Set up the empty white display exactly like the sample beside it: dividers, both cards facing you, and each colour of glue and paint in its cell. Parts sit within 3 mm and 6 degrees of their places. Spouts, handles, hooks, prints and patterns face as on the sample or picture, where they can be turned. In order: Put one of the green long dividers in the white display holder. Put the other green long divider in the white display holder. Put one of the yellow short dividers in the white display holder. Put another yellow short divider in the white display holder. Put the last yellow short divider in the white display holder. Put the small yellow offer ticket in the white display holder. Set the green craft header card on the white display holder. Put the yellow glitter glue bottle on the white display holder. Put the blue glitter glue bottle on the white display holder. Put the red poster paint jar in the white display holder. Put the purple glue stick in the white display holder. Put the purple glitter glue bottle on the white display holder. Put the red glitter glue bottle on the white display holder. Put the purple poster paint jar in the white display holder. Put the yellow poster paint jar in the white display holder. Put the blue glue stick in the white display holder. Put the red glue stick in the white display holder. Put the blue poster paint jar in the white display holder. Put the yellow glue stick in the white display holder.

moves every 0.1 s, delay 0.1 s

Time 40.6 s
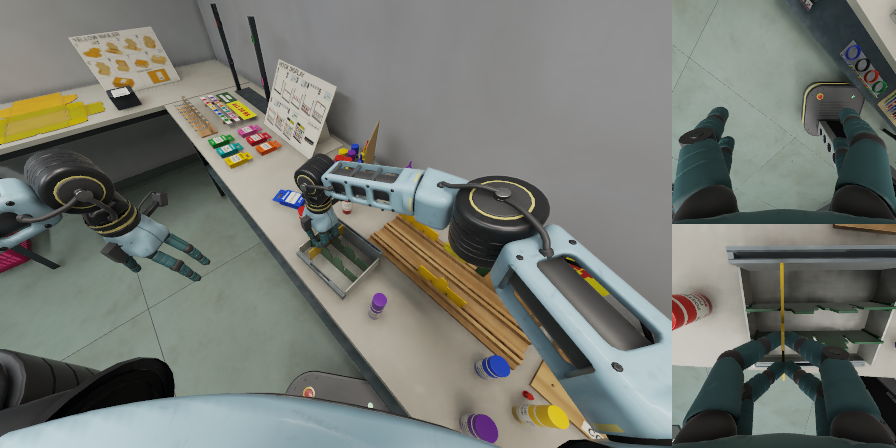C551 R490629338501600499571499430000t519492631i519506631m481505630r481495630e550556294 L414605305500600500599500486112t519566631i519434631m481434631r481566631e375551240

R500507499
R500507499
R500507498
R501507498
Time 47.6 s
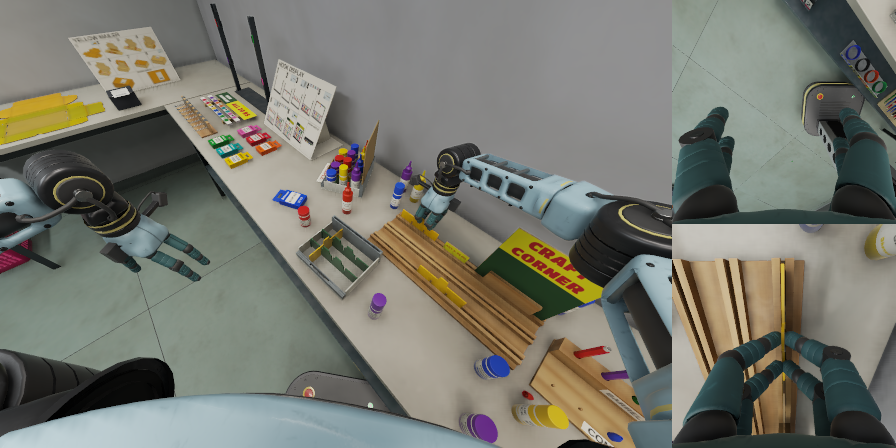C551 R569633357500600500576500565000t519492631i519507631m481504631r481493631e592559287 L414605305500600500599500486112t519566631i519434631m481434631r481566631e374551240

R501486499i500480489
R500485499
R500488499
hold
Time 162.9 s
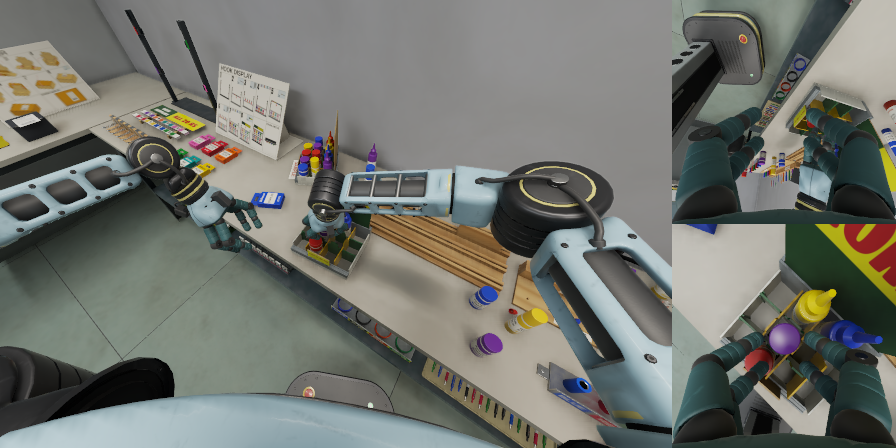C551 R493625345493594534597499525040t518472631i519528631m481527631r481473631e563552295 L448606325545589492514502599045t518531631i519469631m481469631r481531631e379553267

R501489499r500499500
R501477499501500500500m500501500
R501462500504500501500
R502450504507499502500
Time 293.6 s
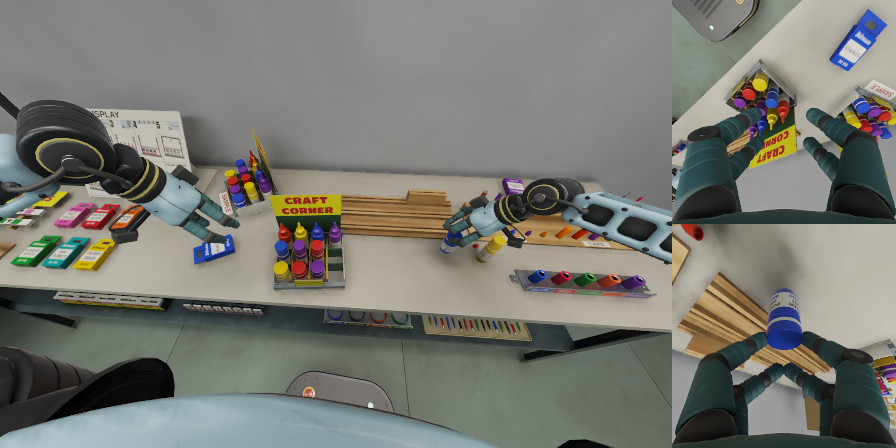C551 R575619340463588532435500424030t519477631i519524631m481506626r481493626e622549254 L443585318525593526424502565045t518531631i519469631m481469631r481531631e374549252

R429486481500494500500
R428487481500494500500
R429487481500494500500
R428487481500493501500
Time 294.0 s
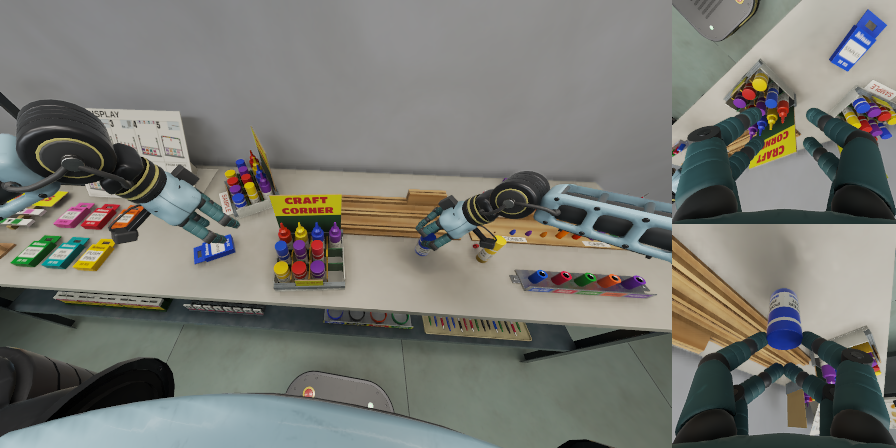C551 R554615335462588530439501421030t519477631i519524631m481506626r481493626e619544260 L443585318525593526424502565045t518531631i519469631m481469631r481531631e375549252

R428487481500493501500
R428487480500493501500e471486534
R429487480500494501500e466485535
R429487480500494501500e462485535
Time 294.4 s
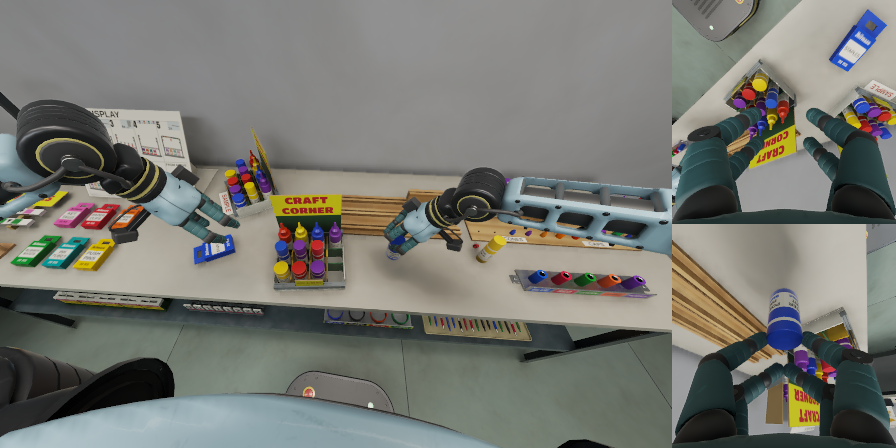C551 R533612329460588527445500417030t519477631i519524631m481506626r481493626e612541269 L443585318525593526424502565045t518531631i519469631m481469631r481531631e375549252

R429488481500494501500e459487534
R431490481500494501500
R436493482500494501500
R449498485
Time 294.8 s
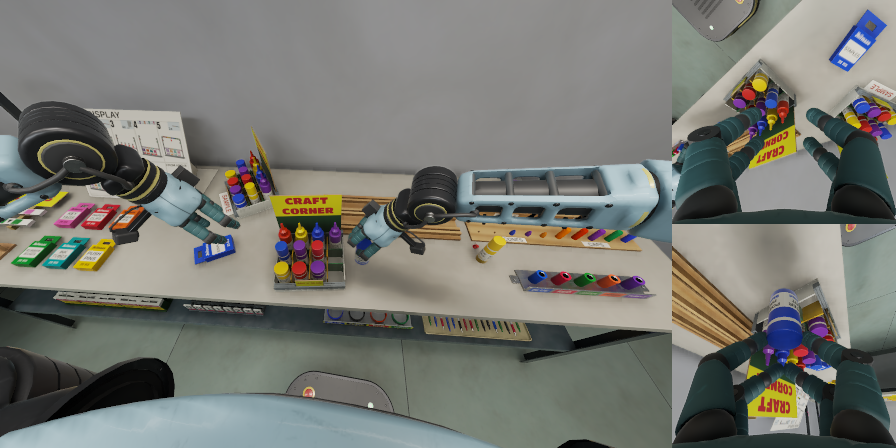C551 R511608324458588524450500413030t519477631i519524631m481506626r481493626e600537280 L443586318525593526424502565045t518531631i519469631m481469631r481531631e375549251

R464503489
R480506493
R490507496
hold
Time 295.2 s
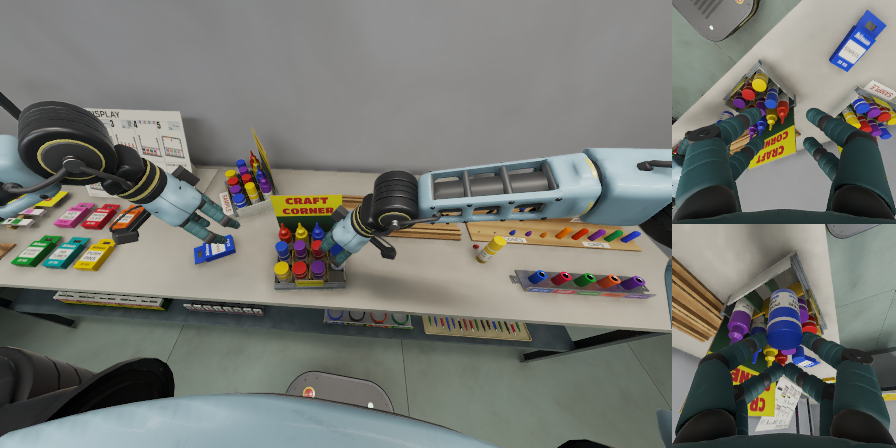C551 R498609320457588523453500412030t519477631i519524631m481506626r481493626e591536286 L443586318525593526424502565045t518531631i519469631m481469631r481531631e375549251

hold
hold
hold
hold
hold
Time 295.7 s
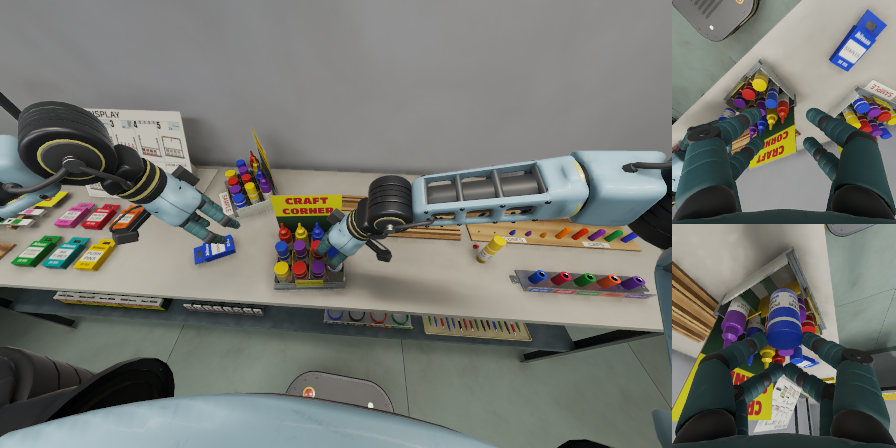C551 R497610320457587523453500412030t519477631i519524631m481506626r481493626e590537286 L443586318525593526424502565045t518531631i519469631m481469631r481531631e375549251

R502499499
R503499499
hold
hold
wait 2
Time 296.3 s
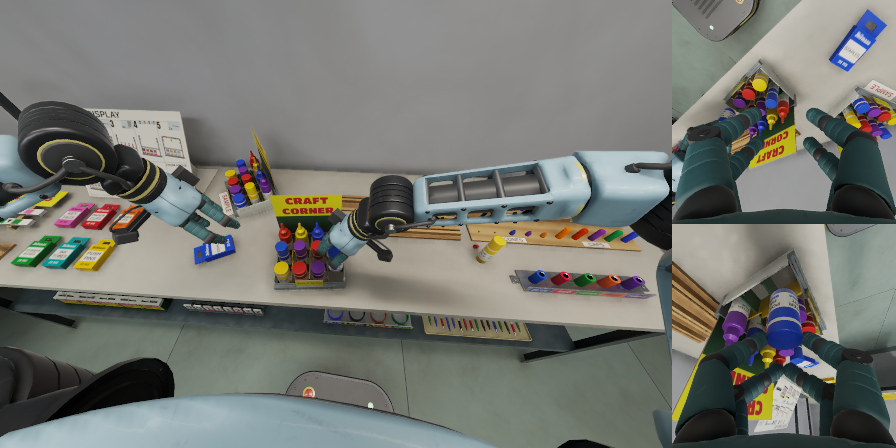C551 R497610320457587523453500412030t519477631i519524631m481506626r481493626e590537286 L443586318525593526424502565045t518531631i519469631m481469631r481531631e375549251

R500506500501500499500
R500513500
R500525500
R501535500e492516507
R501540499e492519507
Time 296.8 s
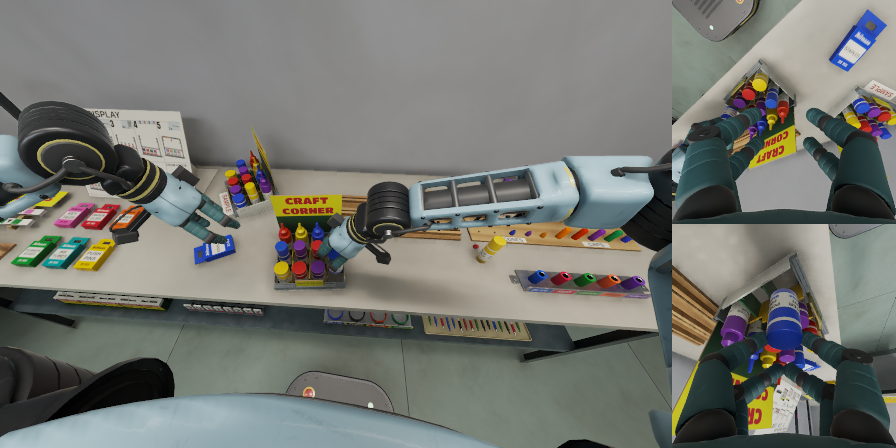C551 R497614320458588523453501412030t519477631i519524631m481506626r481493626e589538287 L443586318525593526424502565045t518531631i519469631m481469631r481531631e375549251

R501540498e491520507
R501533498500500500500e494516505
R501525498
R501516499
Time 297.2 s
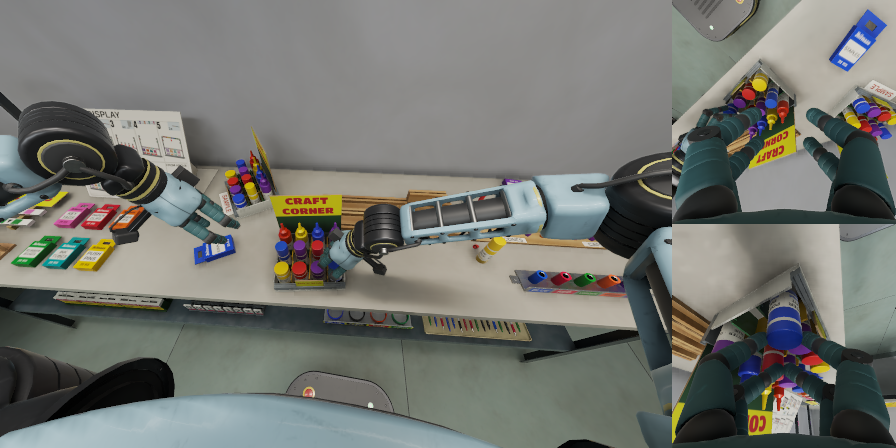C551 R497626320458588523453501412030t519477631i519524631m481506626r481493626e587544289 L443586318525593526424502565045t518531631i519469631m481469631r481531631e375549251

R501510499
hold
hold
hold
Rt500509497i500484495m500499499
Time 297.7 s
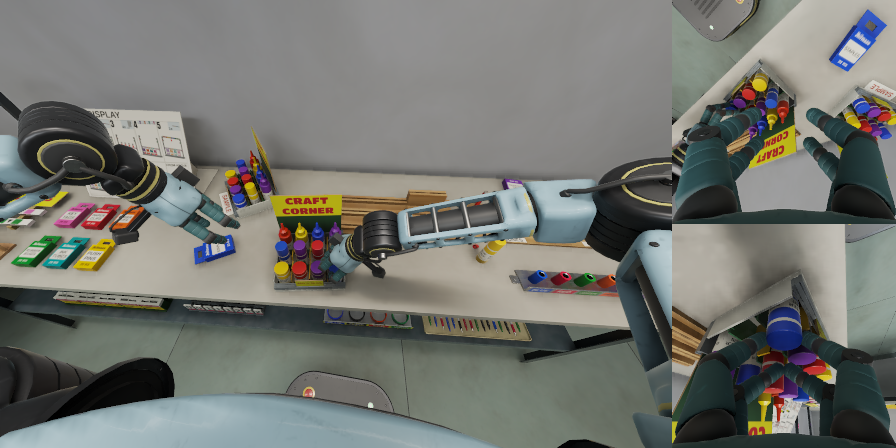C551 R497629321458588523453501412030t518477631i519524630m481506626r481493626e586546290 L443586318525593526424502565045t518531631i519469631m481469631r481531631e375549252

R501500499t500503500i500495499r500501500
Rt500499500i500501500m500501500r500499500
Rt500497500i500503500m500503500r500497500
Rt500495500i500505500m500505501r500495501
Rt500483500i500517500m500525504r500476504
Rt500486500m500527504r500474504
Rt500491500i500509500m500524503r500477503
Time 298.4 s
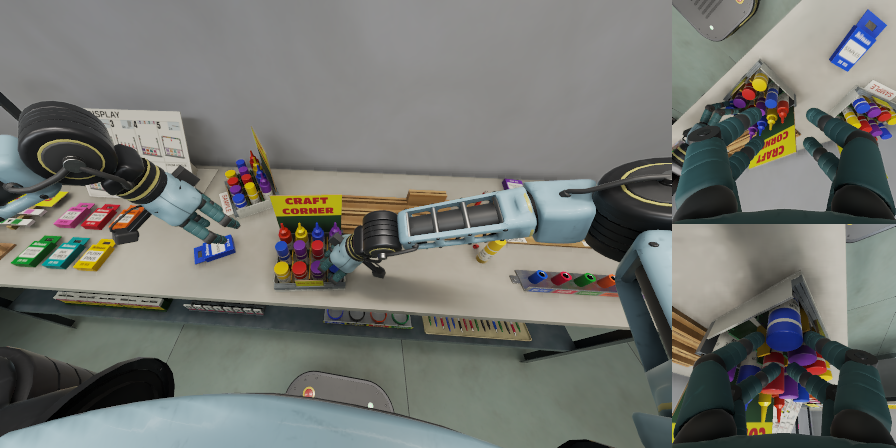C551 R497629320458588523453501412045t518469631i519531631m481514628r481485628e586546290 L443586318525593526424502565045t518531631i519469631m481469631r481531631e375549251

Rm500514501r500486501
hold
R500498499
R500491498m500502500
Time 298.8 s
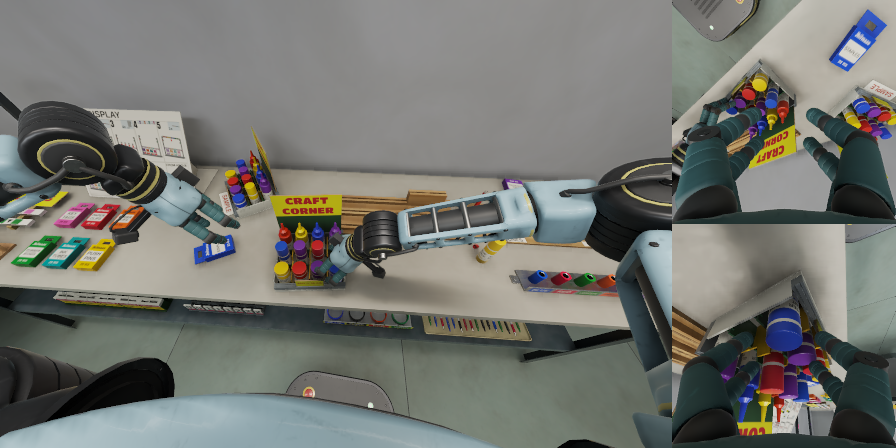C551 R497629320458588523453501412063t518460631i519540631m481537631r481462631e586546290 L443586318525593526424502565045t518531631i519469631m481469631r481531631e375549251

R503483499
R518475501500499500500
R537471503500498499500
R556476505499497498500
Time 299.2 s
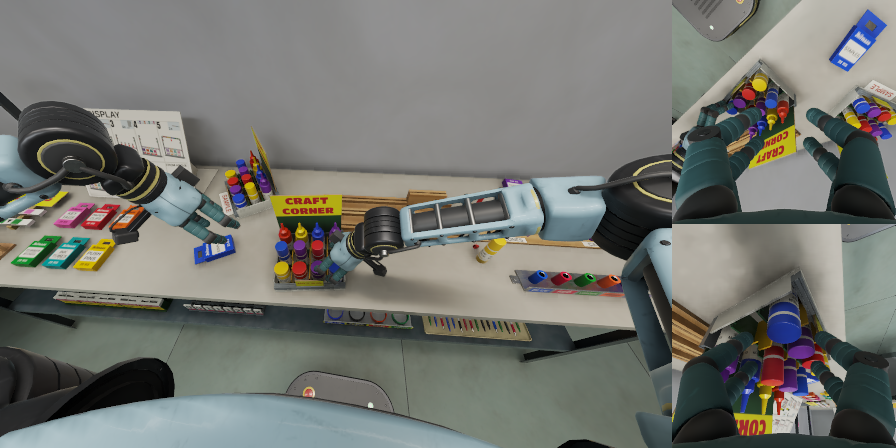C551 R498626320458588523453501412063t518460631i519540631m481539631r481461631e588544289 L443586318525593526424502565045t518531631i519469631m481469631r481531631e375549251

R568482506499497498500e549489466
R575489507499496497500e549495462
R577493507499496497500e546499460
R578495507499496497500
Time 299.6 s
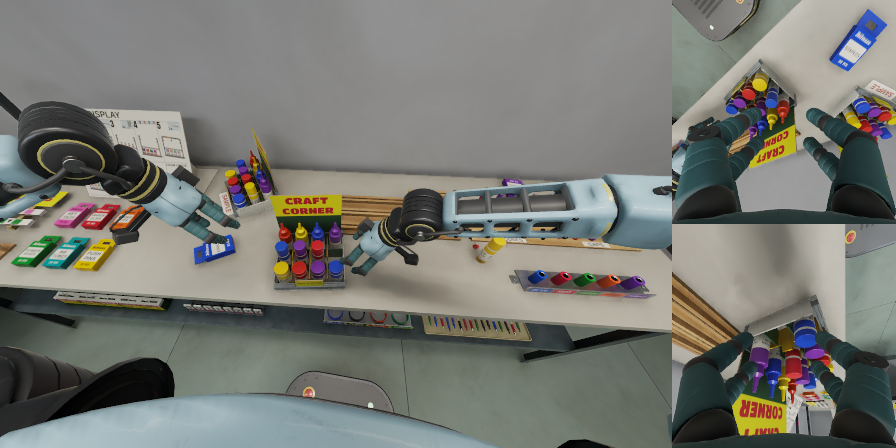C551 R516619322459589521456501410063t518460631i519540631m481539631r481461631e602541280 L443586318525593526424502565045t518531631i519469631m481469631r481531631e375549251

R579496507498496497500
R580496507498495497500
R580495507498495497500
R580496507499495497500
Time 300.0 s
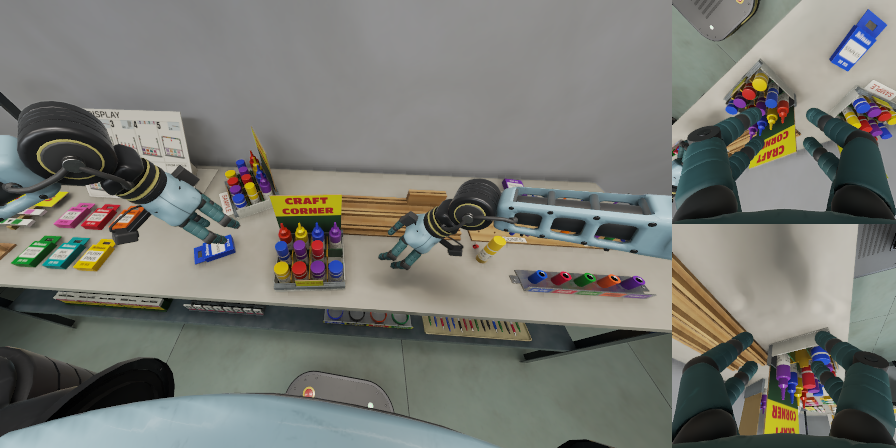C551 R539618325461590518460501408063t518460631i519540631m481539631r481461631e614542267 L443586318525593526424502565045t518531631i519469631m481469631r481531631e375549251

R580496507499496497500
R580496508499496496500e515506472
R580496508499496496500e511503477
R580496507498495496500
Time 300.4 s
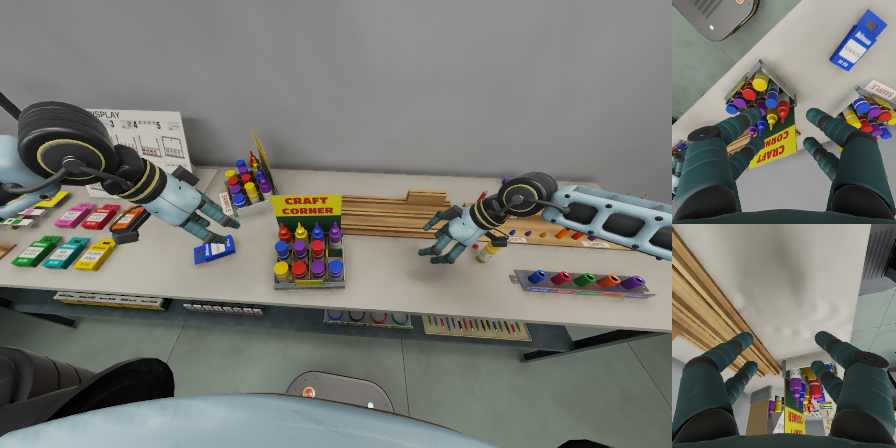C551 R562616328462591516465501407063t518460631i519540631m481539631r481461631e621545256 L443586318525593526424502565045t518531631i519469631m481469631r481531631e375549251

R580496507498495497500
R579495507498496497500
R579496507499496497500
R578498507499496497500
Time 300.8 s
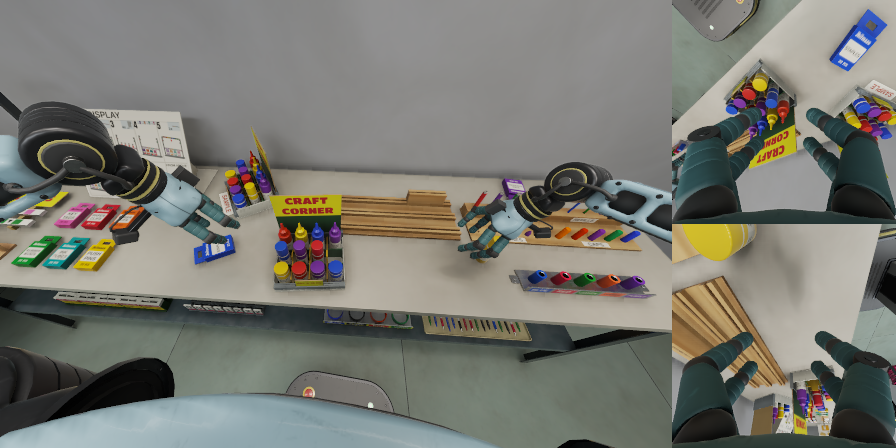C551 R586615331464592512469501405063t518460631i519540631m481539631r481461631e623546251 L443586318525593526424502565045t518531631i519469631m481469631r481531631e375549252

R574500507499496497500
R560504505
R544508503499498498500
R526509502
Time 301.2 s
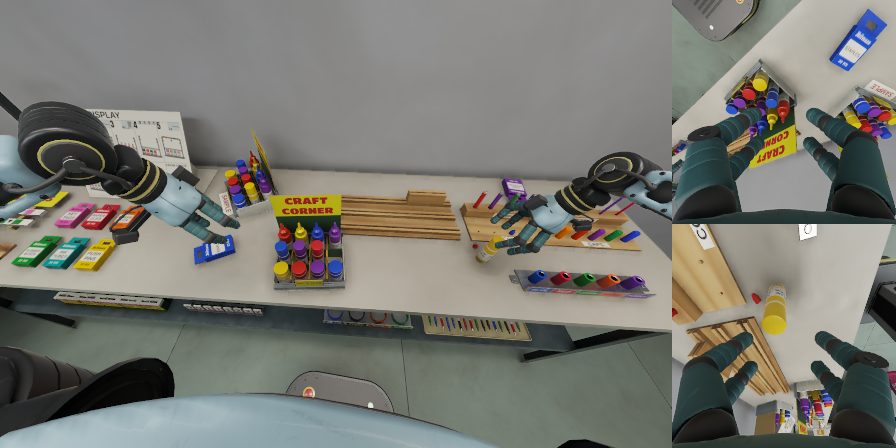C551 R608615333465593510473500404063t518460631i519540631m481539631r481461631e623548253 L443586318525593526424502565045t518531631i519469631m481469631r481531631e374549251

R514509500
hold
R501503499
hold
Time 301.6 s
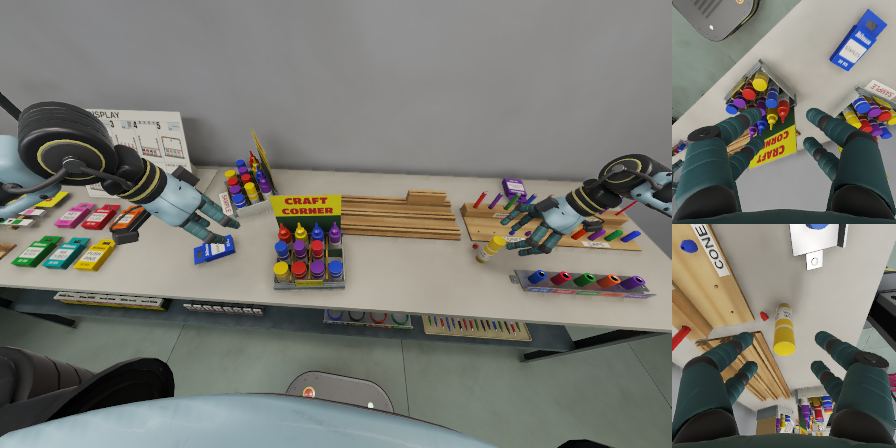C551 R615618333466594509474500403063t518460631i519540631m481539631r481461631e622549254 L443586318525593526424502565045t518531631i519469631m481469631r481531631e374549251

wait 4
R499499499
hold
hold
R499499499
hold
hold
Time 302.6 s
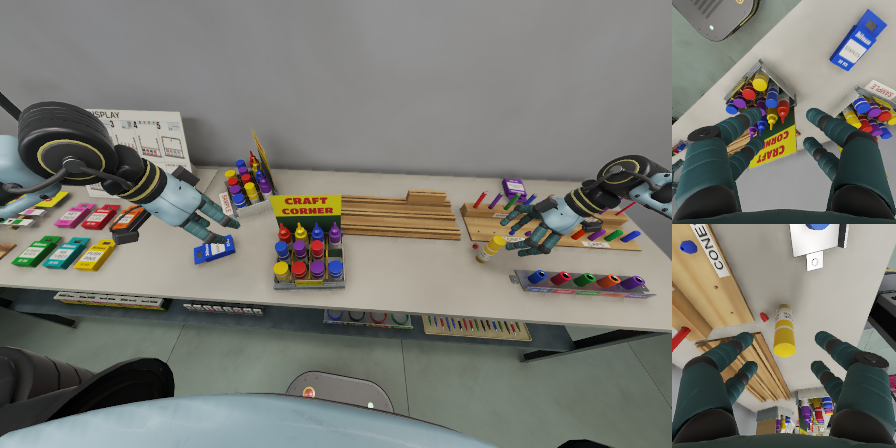C551 R614618334466594509474500403063t518460631i519540631m481539631r481461631e622549255 L443586318525593526424502565045t518531631i519469631m481469631r481531631e374549251

R499504499t500505500i500495500m500494500r500505500
R498509499500501499500
R498517499t500505500i500495500r500505500e498503505
R498522499t500505500i500495500m500495500r500505500e497502505
R499520499t500505500i500495500m500495500r500505500e498504504
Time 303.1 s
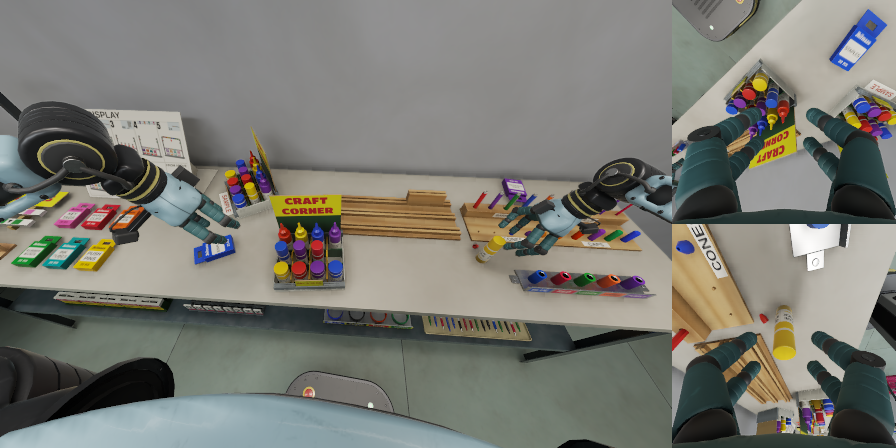C551 R614620334467594509473500404055t518465631i519536631m481534631r481465631e622550255 L443586318525593526424502565045t518531631i519469631m481469631r481531631e374549251

R499515499t500505500i500495500r500505500e498504503
R500508499t500505500i500495500m500495500r500505500e499503502
Rt500505500i500495500m500496500r500505500
R500501499t500505500i500495500m500496500r500505500
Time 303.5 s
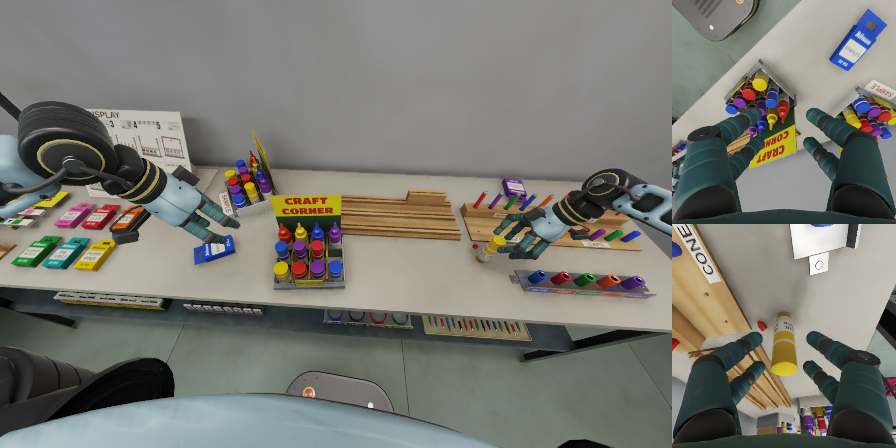C551 R614626334467594509473500404043t518471631i519531631m481529631r481471631e622551256 L443586318525593526424502565045t518531631i519469631m481469631r481531631e374549251

Rt500505500i500495500m500496500r500505500
Rt500505500i500495500m500496500r500505500
Rt500505500i500495500m500496500r500504500
Rt500505500i500495500m500496500r500504500
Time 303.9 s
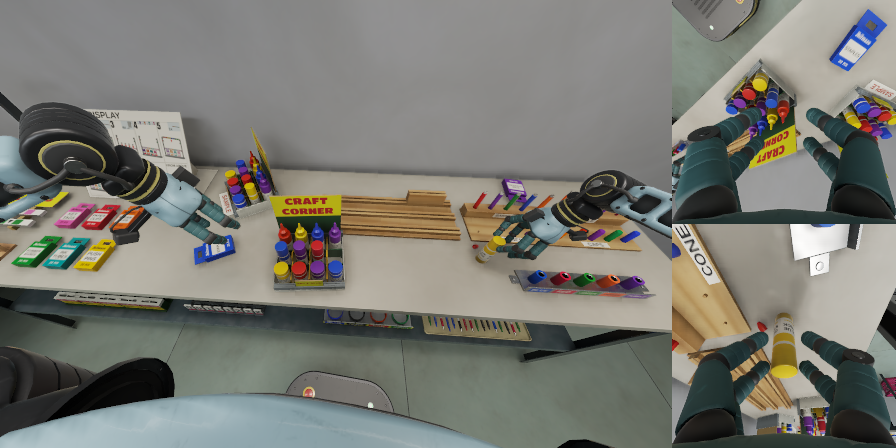C551 R614626334467594509473500404032t518477631i519525631m481525631r481476631e621551256 L443586318525593526424502565045t518531631i519469631m481469631r481531631e375549251

Rt500505500i500495500m500496500r500504500
Rt500505500i500495500m500501500r500499500
Rt500505500i500495500m500501500r500499500
Rt500505500i500495500
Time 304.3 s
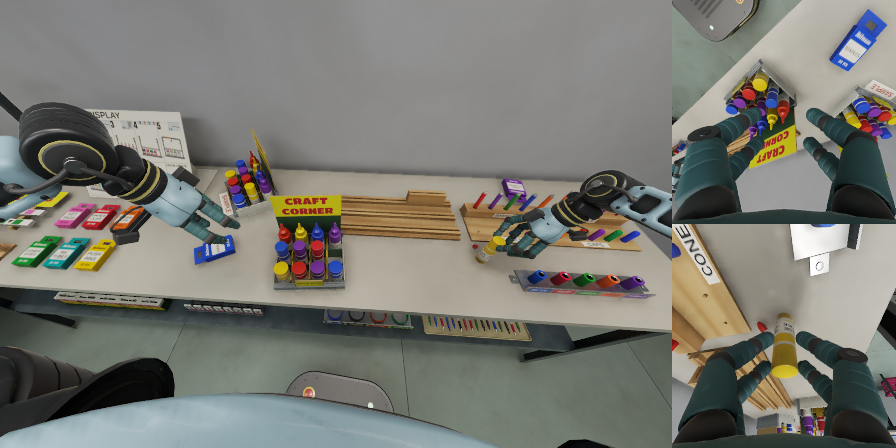C551 R614626334467594509473500404020t518483631i519519631m481523631r481478631e621551256 L443586318525593526424502565045t518531631i519469631m481469631r481531631e375549251

Rt500505500i500495500
Rt500505500i500495500
Rt500505500i500495500
Rt500505500i500495500
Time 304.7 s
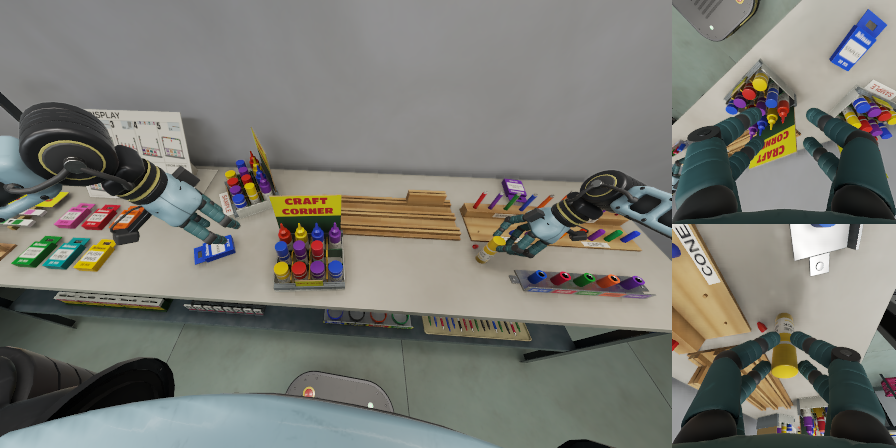C551 R614626334467594509473500404008t518489631i519514631m481524631r481477631e621551256 L443586318525593526424502565045t518531631i519469631m481469631r481531631e374549251

Rt500505500i500495500
Ri500495500
Ri500495500
Rt500502499i500497499m500497499r500503499
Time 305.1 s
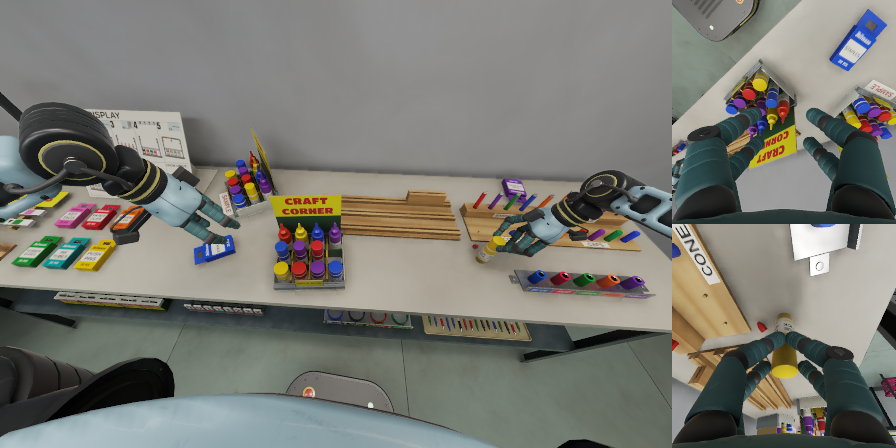C551 R614626334467594509473500404000t518495632i519509631m481524631r481477631e621551256 L443586318525593526424502565045t518531631i519469631m481469631r481531631e375549251

Rt500505498i500495498m500494499r500506499
R500498499t500501499i500496499m500496500r500505500
R500496499t500503498i500495498m500498499r500503499
R500493499t500504498i500493497m500496499r500504499
R499489499
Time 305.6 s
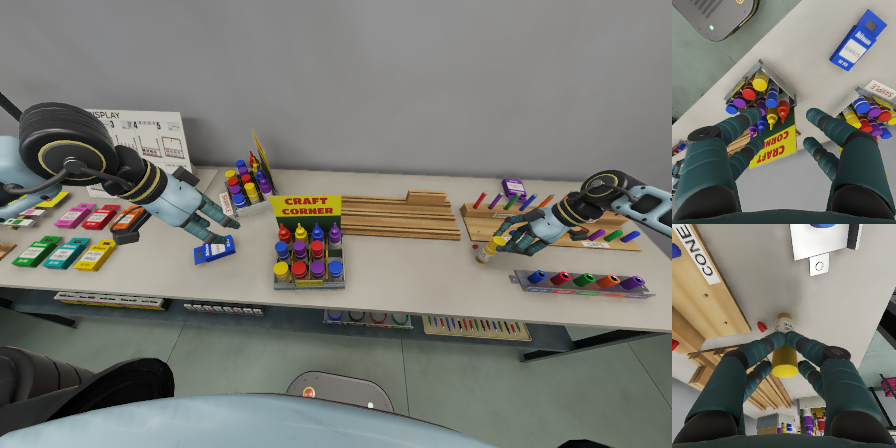C551 R614626334467594509473500404000t518495631i519507632m481523631r481479631e622551256 L443586318525593526424502565045t518531631i519469631m481469631r481531631e374549251

R499486499
R499485499
R499488499t500503499i500495498
hold
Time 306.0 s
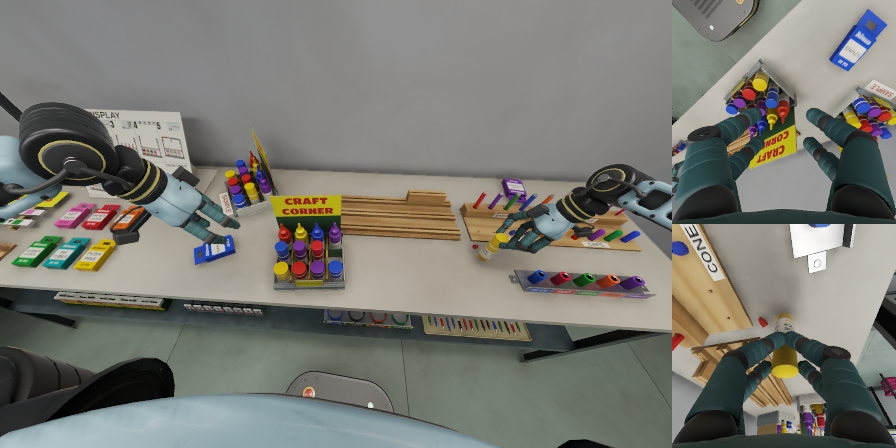C551 R614622334467594509473500404000t518495631i519507631m481523631r481479631e622550255 L443586318525593526424502565045t518531631i519469631m481469631r481531631e374549251

R500496499
hold
hold
Ri500496498
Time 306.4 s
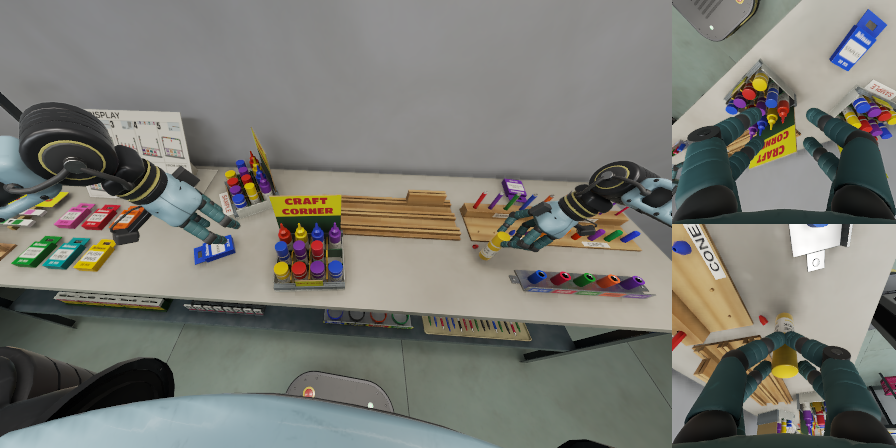C551 R614621334467594509473500404000t518495631i519507631m481523631r481479631e622549255 L443586318525593526424502565045t518531631i519469631m481469631r481531631e374549251

hold
hold
hold
Rt500502498
hold
hold
Ri500496498
hold
hold
hold
hold
hold
hold
hold
Ri500497498
Rt500502499
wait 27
R495492499
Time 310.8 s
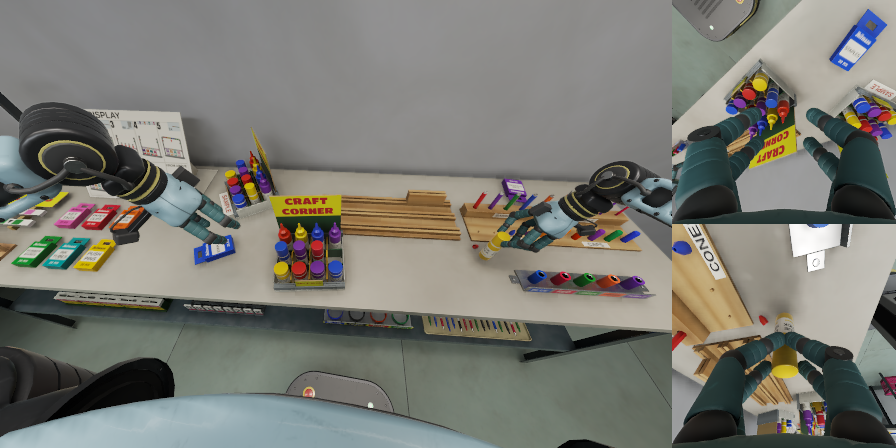C551 R614621334467594509473500404000t518494630i519508630m481523631r481479631e622549255 L443586318525593526424502565045t518531631i519469631m481469631r481531631e374549251

R488485498501501500500
R470479497500504500500
R452476496500507499500
R436476495500509499500
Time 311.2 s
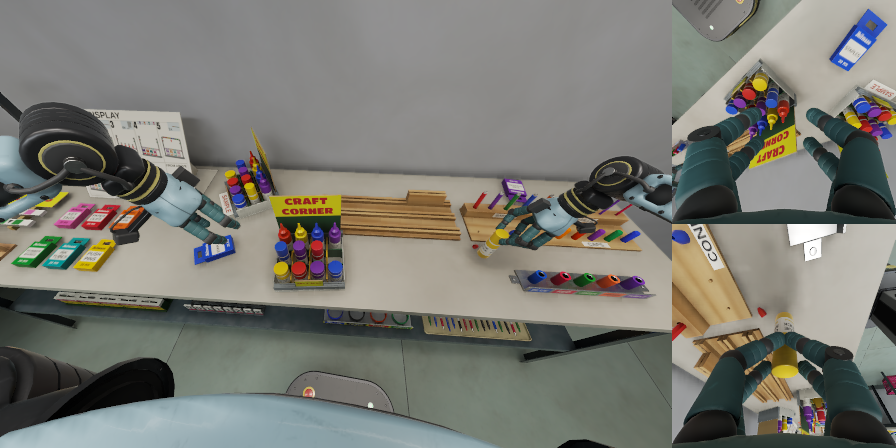C551 R609617333468594510471500404000t518494630i519508630m481523631r481479631e622548253 L443586318525593526424502565045t518531631i519469631m481469631r481531631e374549251

R427478494500510500500e500487497
R423480494500511500500
R422481493500511501500
R421481493500511501500
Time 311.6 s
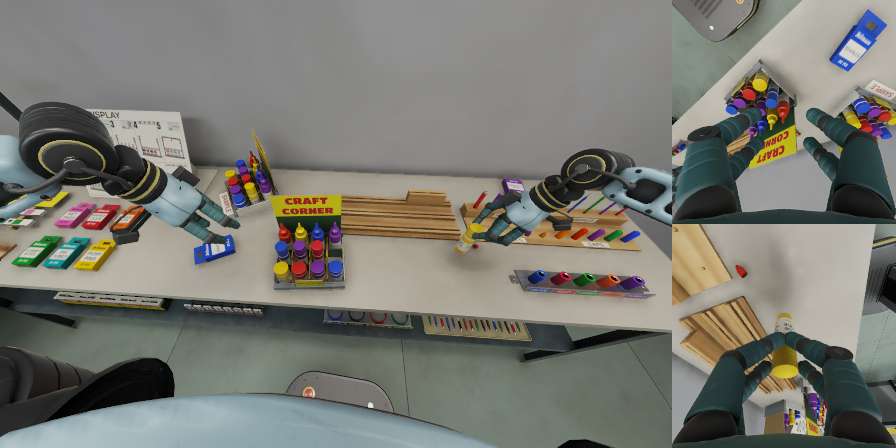C551 R589611332470595513461501408000t518494630i519508630m481523631r481479631e623545251 L443586318525593526424502565045t518531631i519469631m481469631r481531631e375549252

R420481493500511501500
R420481493500511501500e485481524
R420481493500511501500e479477530
R421481494500511501500
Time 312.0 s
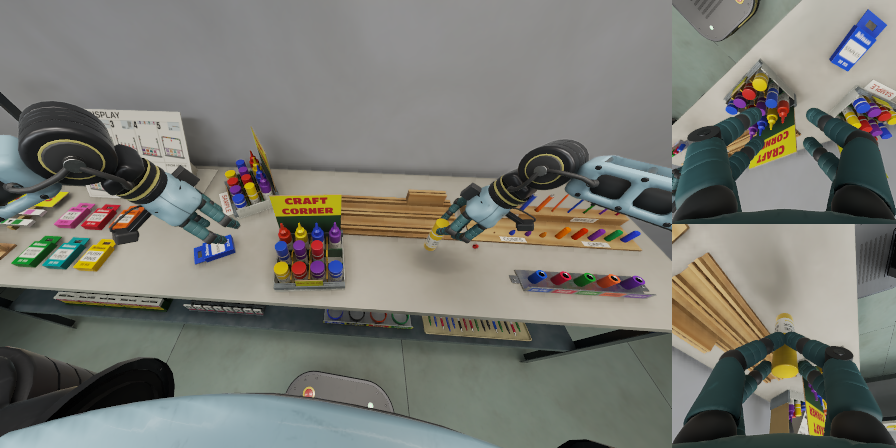C551 R565605331472595517451501413000t518494630i519508630m481523631r481479631e621540256 L443586318525593526424502565045t518531631i519469631m481469631r481531631e375549252

R421482493500511501500
R421482494500511501500
R421482493500511501500i500497499
R421481494500511501500
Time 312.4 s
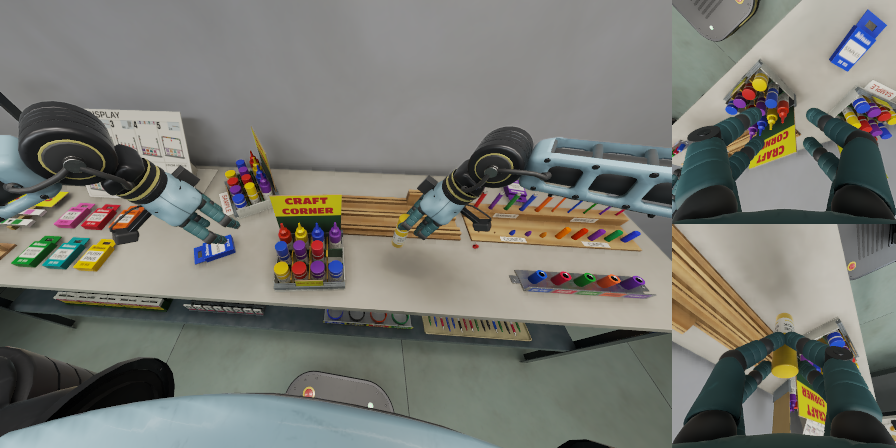C551 R541600329474595520441501419000t518494630i519508630m481523631r481479631e613533266 L443586318525593526424502565045t518531631i519469631m481469631r481531631e375549252

R421481493500511501500
R421483493501511502500e444476532
R425486493501511502500
R438493494501508502500
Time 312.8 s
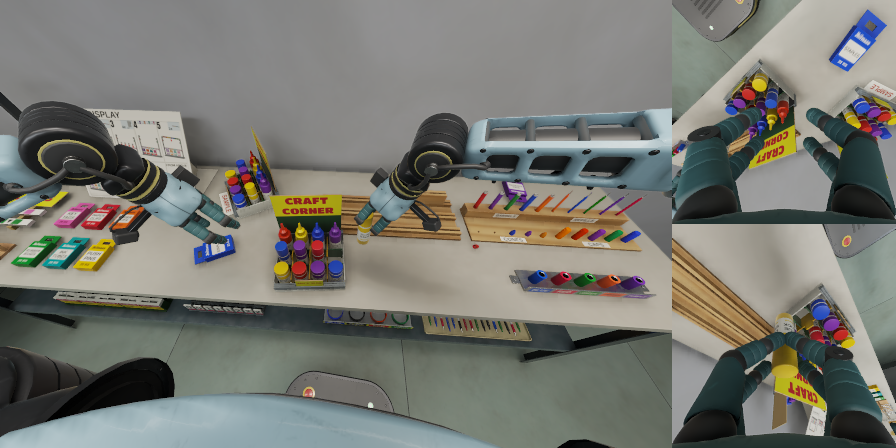C551 R518594327477594523432501427000t518494630i519508630m481523631r481479631e598526277 L443586318525593526424502565045t518531631i519469631m481469631r481531631e375549251

R454499495
R473505497500503501500
R487506498
hold
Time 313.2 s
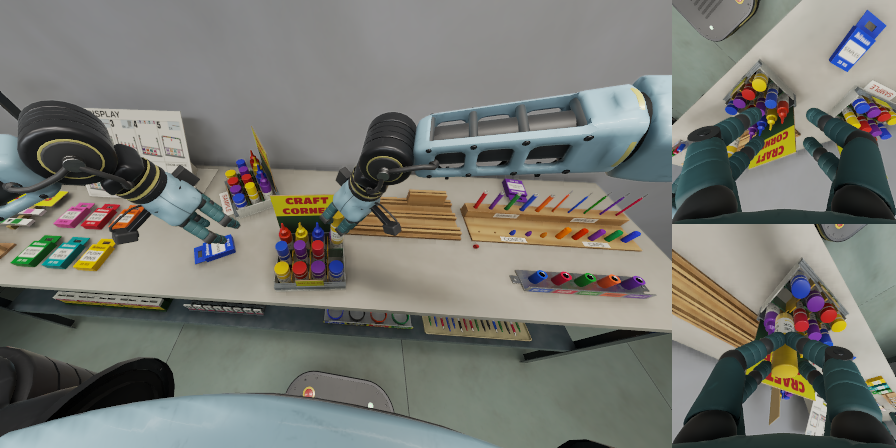C551 R504594326477594525428501431000t518494630i519508630m481523631r481479631e585522283 L443586318525593526424502565045t518531631i519469631m481469631r481531631e375549252

hold
hold
hold
hold
